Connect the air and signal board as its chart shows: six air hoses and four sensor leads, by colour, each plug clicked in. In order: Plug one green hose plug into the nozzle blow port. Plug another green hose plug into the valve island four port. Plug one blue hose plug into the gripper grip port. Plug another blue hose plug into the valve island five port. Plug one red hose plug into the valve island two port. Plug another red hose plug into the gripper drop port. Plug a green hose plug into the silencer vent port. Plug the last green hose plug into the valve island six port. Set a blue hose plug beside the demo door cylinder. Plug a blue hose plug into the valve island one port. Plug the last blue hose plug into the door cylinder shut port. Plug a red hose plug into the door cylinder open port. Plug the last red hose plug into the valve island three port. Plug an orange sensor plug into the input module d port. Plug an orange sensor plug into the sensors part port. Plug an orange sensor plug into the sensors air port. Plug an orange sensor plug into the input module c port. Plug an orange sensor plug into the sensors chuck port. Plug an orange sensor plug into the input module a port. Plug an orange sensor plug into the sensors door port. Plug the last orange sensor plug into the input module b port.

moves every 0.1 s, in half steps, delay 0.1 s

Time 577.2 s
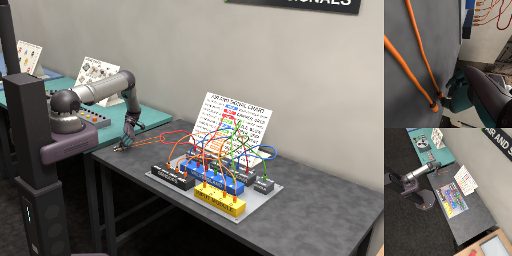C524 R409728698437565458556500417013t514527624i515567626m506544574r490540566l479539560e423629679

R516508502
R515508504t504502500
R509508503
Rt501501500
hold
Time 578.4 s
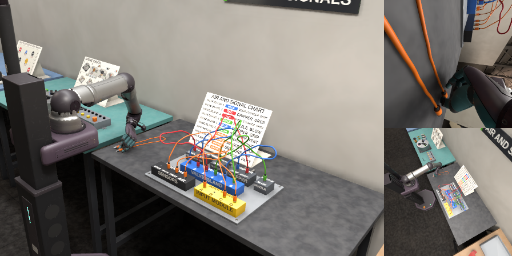C524 R411730700439565455560500420013t515528624i515567626m506544574r490540566l479539560e422632680

R494498503500490500500
hold
hold
hold
Rt500505500i500494500
hold
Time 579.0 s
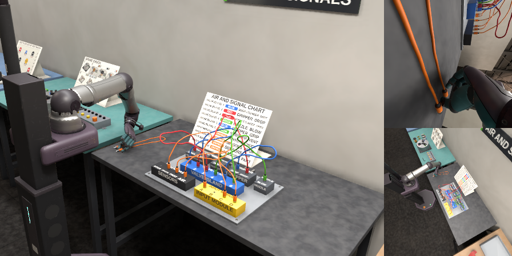C524 R410730700442565451564500423012t515528624i515567626m506544574r490540566l479539560e419633682

Rt500505500i500494500
Rt500505500i501494500
Rt500505500i501494500
Rt500501499i500497499
Rt501507498i501492497m500500499r500500499l500500499
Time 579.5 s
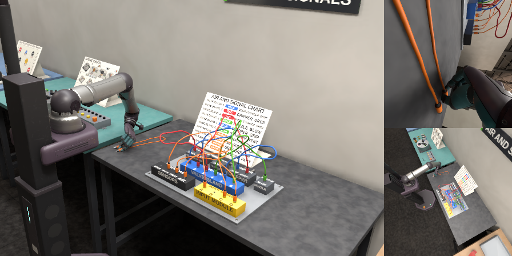C524 R410730700442565451564500423003t515534625i516559627m506544574r490540566l479539560e419632682

Rt502514495i503486494m500500497r500500497l501500497
Rt502516495i503486495
Rt501510497i501492497m500500497r500500497l501501497
Rt502511497i501490497m500500497r500500497l501500497
Rt502512496i501489496m500500497l500500498
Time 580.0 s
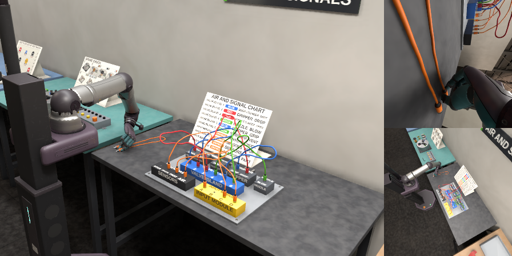C524 R410730700442565452564500423002t515534624i516558625m506544571r490540562l479540556e419632682

Rm500500497r500500497l500500498
Rt501509497i501491497m500500497l500500498
Rt501507498i501493498m500500497r500501497l500501498
R502488498t502511496i502490496m500500497
R502468502t502514495i502487495m500500497l500501499
R511440508t502515495r500501499l500501499
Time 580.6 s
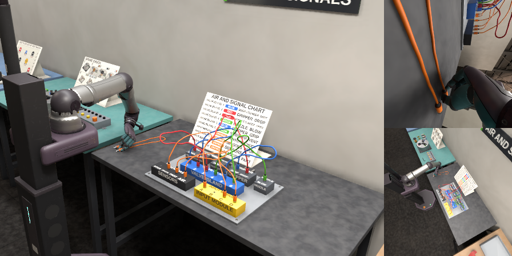C524 R410729700442565451564500423002t515534624i516558625m506544566r490541558l479540553e419632681

R525410516m500501498l500501499
R540390520500498500500r499501499l500501499
R552378520500496500500e506432487
R563376515500494500500e504432485
R572378507500492500500t502516495i503485495r500502499e492426487
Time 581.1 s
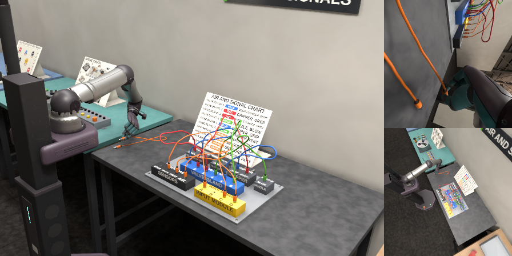C524 R416711704442566451565500424002t515535624i516558625m507545563r490542556l478542551e421621679

R581382498500490500500e475422494
R584384491500488500500t501514496i502486495e459420498
R587384485500486500500e452424501
R586386483500484500500t502513496e450434502
R588388480500484500500e455444499
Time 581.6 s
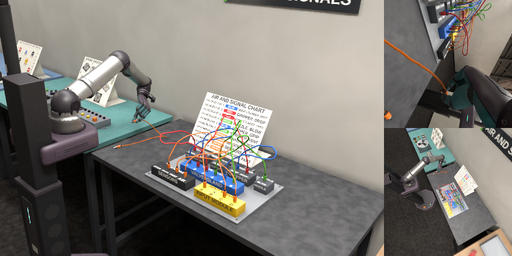C524 R433687704446566447570500429002t515535624i516558626m507545563r490543556l478542551e416604678

R589390476500484500500t502517494i503483493e471454492
R589404460500482500500t502515495i503485494e487450482
R587430432500480500500t502514495i503486495e501442465
R579458405500476500500t502517494i503484494e505430453
R567480383500476500500t503520493i503480492e504424445
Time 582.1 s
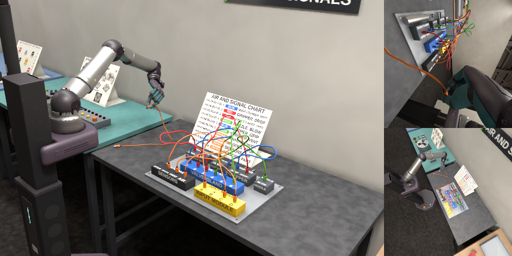C524 R452666697453566441578501438002t515535624i517558625m507545563r490543556l478542551e411592675

R555492372500476498500t503523491i503477490
R546498365500476498500t503525489i502474487
R542498362500476498500t505528487i502472485
R539498360502478498500t506529487i505471485
R538498363509484495500e487434429
